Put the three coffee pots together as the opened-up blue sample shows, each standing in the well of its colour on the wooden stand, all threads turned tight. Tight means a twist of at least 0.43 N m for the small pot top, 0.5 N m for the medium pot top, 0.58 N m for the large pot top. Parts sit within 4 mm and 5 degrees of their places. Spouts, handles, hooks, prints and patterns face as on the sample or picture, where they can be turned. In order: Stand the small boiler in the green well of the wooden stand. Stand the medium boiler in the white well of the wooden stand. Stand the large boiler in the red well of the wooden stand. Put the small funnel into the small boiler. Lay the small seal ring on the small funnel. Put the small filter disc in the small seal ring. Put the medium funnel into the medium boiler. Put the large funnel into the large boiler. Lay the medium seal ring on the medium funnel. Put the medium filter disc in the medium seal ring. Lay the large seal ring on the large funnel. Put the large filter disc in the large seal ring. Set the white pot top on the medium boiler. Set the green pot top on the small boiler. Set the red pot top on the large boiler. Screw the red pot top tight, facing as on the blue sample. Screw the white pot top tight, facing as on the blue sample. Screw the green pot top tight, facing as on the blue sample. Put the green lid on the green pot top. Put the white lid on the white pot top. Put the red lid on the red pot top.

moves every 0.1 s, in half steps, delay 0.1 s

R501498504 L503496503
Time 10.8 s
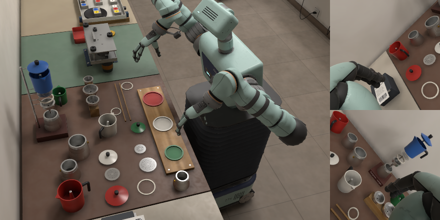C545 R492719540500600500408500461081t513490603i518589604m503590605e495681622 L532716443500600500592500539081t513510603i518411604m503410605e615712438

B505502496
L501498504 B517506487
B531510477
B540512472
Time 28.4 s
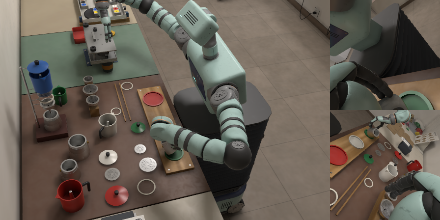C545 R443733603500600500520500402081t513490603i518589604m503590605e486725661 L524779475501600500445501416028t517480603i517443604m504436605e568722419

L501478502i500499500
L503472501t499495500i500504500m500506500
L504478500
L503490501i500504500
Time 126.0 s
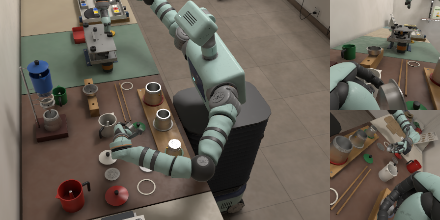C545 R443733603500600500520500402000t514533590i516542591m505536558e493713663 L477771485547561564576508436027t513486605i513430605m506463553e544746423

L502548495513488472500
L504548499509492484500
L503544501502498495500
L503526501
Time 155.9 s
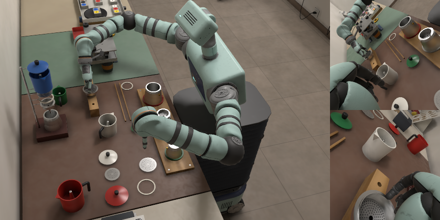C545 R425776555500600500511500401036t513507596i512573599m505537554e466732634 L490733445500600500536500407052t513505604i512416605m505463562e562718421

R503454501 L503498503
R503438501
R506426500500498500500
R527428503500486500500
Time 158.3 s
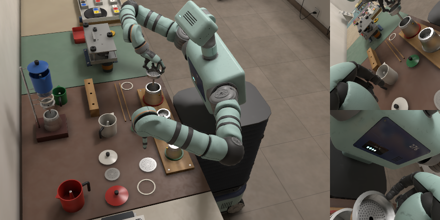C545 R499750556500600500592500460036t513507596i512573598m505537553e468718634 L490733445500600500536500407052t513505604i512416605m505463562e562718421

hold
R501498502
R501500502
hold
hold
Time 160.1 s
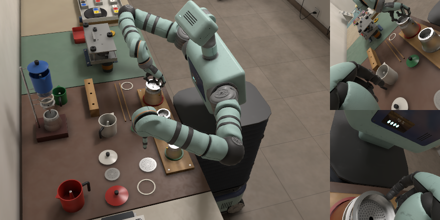C545 R499768556488599512591516462036t513507596i512573598m505537553e465720627 L490733445500600500536500407052t513505604i512416605m505463562e562718421

R503498501495500491500
R499500503493500488500
R498502505495502487500
R498504505495500487500
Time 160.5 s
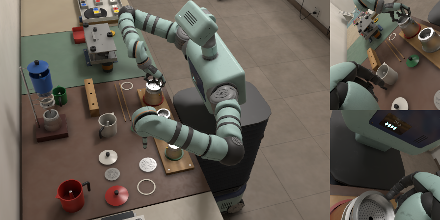C545 R499768556494599509592509461036t513506596i512573598m505537553e465723629 L490733445500600500536500407052t513505604i512416605m505463562e562718421

R497506503495500491500
R497508503498500494500
R499508503499500496500
R501506502
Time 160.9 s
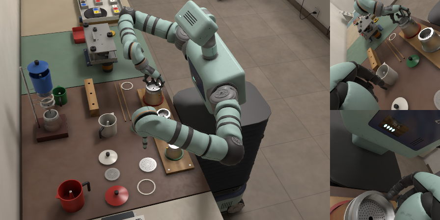C545 R499770556502600506592501460036t513507596i512573598m505537553e466726631 L490733445500600500536500407052t513505604i512416605m505463562e562718421

R501504502
hold
hold
hold
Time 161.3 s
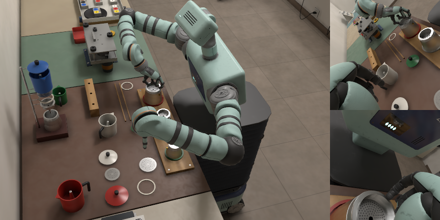C545 R499772556502600506592500460036t513507596i512573598m505537553e466727632 L490733445500600500536500407052t513505604i512416605m505463562e562718421

R501496504t500506500i501494500
R501494504t500501500i500501500
R501492502t500499501i500501501
R503492501t500498503i500502503
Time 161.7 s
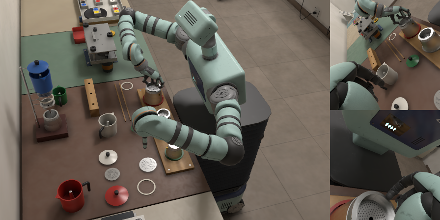C545 R498771556502600506592500460036t513507596i513573598m505537553e466727632 L490733445500600500536500407052t513505604i512416605m505463562e562718421

R503492501t500496504i500503503m500500501
R501492502t500496503m500499505
R501488502t500497502i500502501m500500505
R503480503t500498501i500501500m500500505
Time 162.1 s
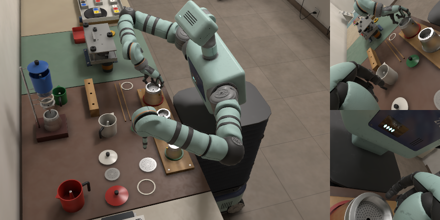C545 R498770556502600506592500460042t513503600i512577602m505537556e466726632 L490733445500600500536500407052t513505604i512416605m505463562e562718421

R503470503t500498500i500501500m500500505
R500464504500498500500t499501498i500498497
R486476514500486500500t499504495i500497496
R471490526498472501500t500509500i501492500m499500500
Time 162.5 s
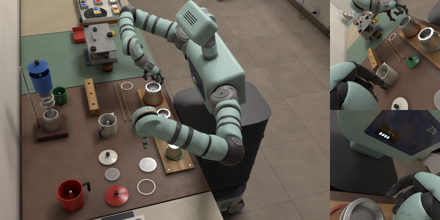C545 R498764557502600506593500462042t513502600i512576600m505537562e466723632 L490733445500600500536500407052t513505604i512416605m505463562e562718421

R458496535498466501500t500500498i500499498m500500501
R451498540498464501500t500503500i500497500m500500501
R449498545498464501500t501512498i501488497m500500498
R446498549500464500500t500500497i500501498m501500500
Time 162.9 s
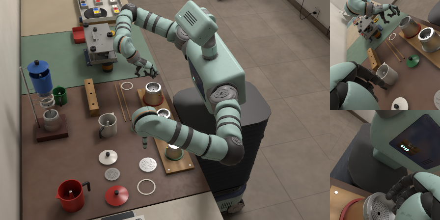C545 R488763564501600504599500487035t512507598i513571599m505537563e468722634 L490733445500600500536500407052t513505604i512416605m505463562e562718421

R444498549500464500500t501505500i501496499m500500499
R441500548499464503500t500493498i500508498m500500501
R441502548499466503500t500499500i500499499
R445506547501466502500t500506499i500493498m500500498
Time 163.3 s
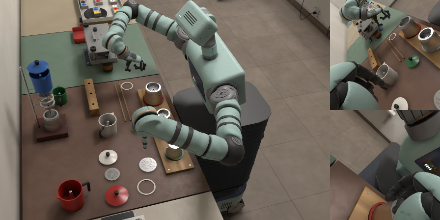C545 R475764575500600503599500514031t513510596i513570596m505537562e469719637 L490733445500600500536500407052t513505604i512416605m505463562e562718421

R450524543500464500500t499497498i499503499m500500501
R459540537498464501500m500500501
R473552525499464503500t500493499
R488560513499464503500t500497500
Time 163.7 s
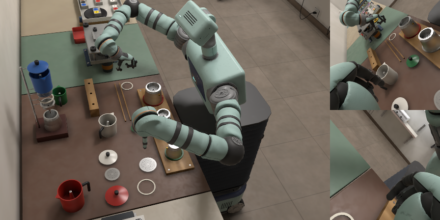C545 R465770583500600501592499540034t512508595i513571595m505537562e470717637 L490733445500600500536500407052t513505604i512416605m505463562e562718421

R498556505500464500500
R501546502500464500500
R501538502498464501500
R501528502498468501500
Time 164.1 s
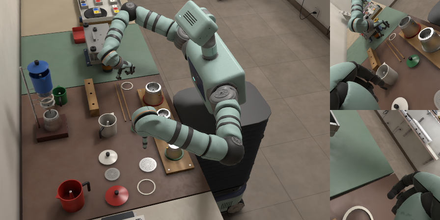C545 R464783584500600501577499564037t512506595i512573595m505537562e468719633 L490733445500600500536500407052t513505604i512416605m505463562e562718421

R503514503498480501500
hold
R501498502500500500500
hold
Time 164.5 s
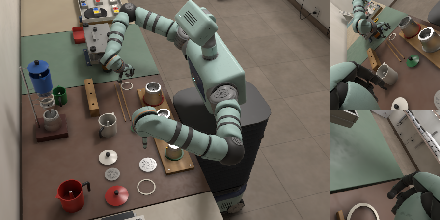C545 R464786584500600500568500573037t512506595i512573595m505537562e467720631 L490733445500600500536500407052t513505604i512416605m505463562e562718421

hold
R504518500
R508536499
R506538498
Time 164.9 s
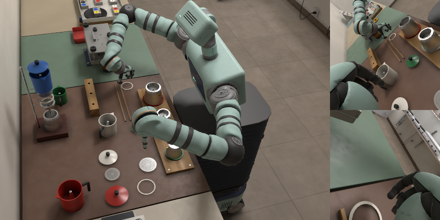C545 R464789584500600500569500573037t512506595i512573595m505537563e466721631 L490733445500600500536500407052t513505604i512416605m505463562e562718421

R504532499
R503518501
hold
hold
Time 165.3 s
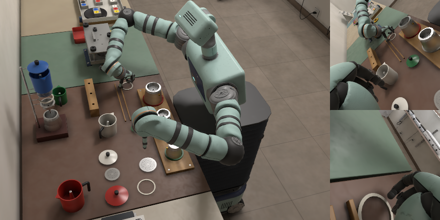C545 R465795583500600500569500573037t512506595i512573595m505537563e465726630 L490733445500600500536500407052t513505604i512416605m505463562e562718421

hold
R501502504
R501506504
R501508504t501499500
R501510504
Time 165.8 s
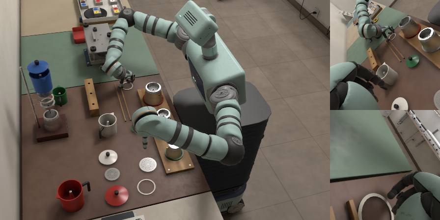C545 R465795584500600500569500573036t512506594i512573595m505537563e465726630 L490733445500600500536500407052t513505604i512416605m505463562e562718421

R501510502t501501499i500497497
Rt501504497i501495496
Rt501506498
Ri500496499
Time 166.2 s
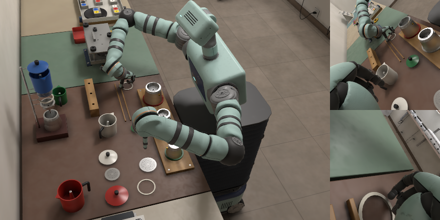C545 R465796583499600500569501573033t512508592i513570593m505537563e465727630 L490734445500600500536500407052t513505604i512416605m505463562e562718421

Rt501504500i500495500
Rt501505500i500495500
Ri500495500
Ri501495500
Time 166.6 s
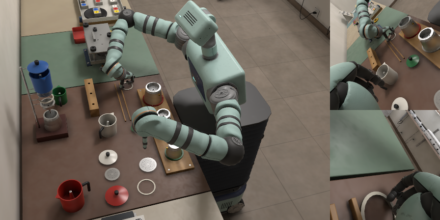C545 R465797584500600500569500573025t513513591i513564592m505537563e465727630 L490733445500600500536500407052t513505604i512416605m505463562e562718421

Rt501502500i501495500
Ri501495500
Rt501502500i501495500
Rt500503500i500495500
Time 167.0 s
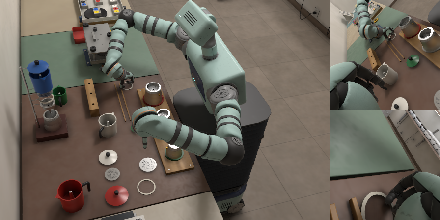C545 R465797584500600500569500573019t513517591i514559592m505537563e465727630 L490733445500600500536500407052t513505604i512416605m505463562e562718421

Rt500504500i500495500
Rt500504500i500495500
Rt501504500i501495500
Rt501504500i501495500
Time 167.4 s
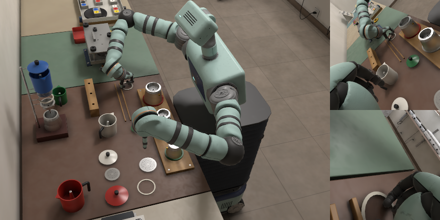C545 R465797584500600500569500573012t514520591i515553592m505537562e465727630 L490733445500600500536500407052t513505604i512416605m505463562e562718421

Rt501504500i501495500
Rt500504499i500495500
Rt500504500i500495500
Rt500504500i500495500
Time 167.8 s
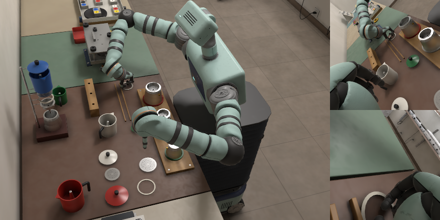C545 R465797584500600500569500573005t515525591i516547592m505537562e465727630 L490733445500600500536500407052t513505604i512416605m505463562e562718421

Rt500504500
Rt500504499
Rt500505499
Rt500505500
